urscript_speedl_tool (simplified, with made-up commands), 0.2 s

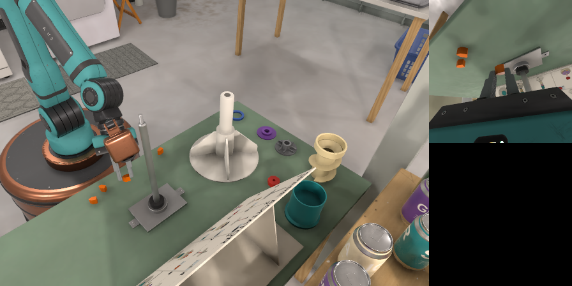R -236 653 547, 22 82 -52, 92 0 39, 20. Base. Camera 724, 1 69 72, 100 -2 0

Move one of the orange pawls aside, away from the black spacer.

speedl(in_tool([-0.034, -0.049, 0.020, 0.40, -0.03, 0.55]), a=5)
rq_move(215)
set_base([0.000, 0.000, 0.00])
